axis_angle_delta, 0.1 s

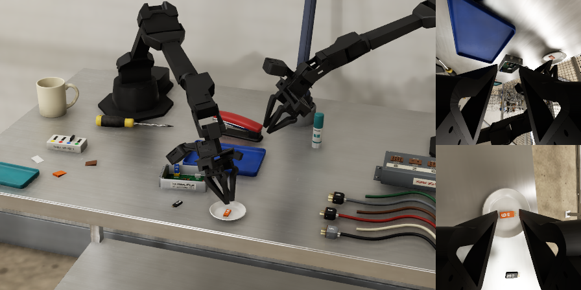R 533 -59 890, 31 36 -88, 95 -9 30, 30. L 332 -16 982, 31 -56 -77, 88 48 0, 30. Camera 1862 298 1742, -85 -24 -46, -28 96 2

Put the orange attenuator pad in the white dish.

right position: -0.1 0.0 0.4; rotation: -0.55 0.81 0.22 0.8; gripper: 3.0
left rotation: -0.87 -0.49 0.10 0.1; gripper: 3.0
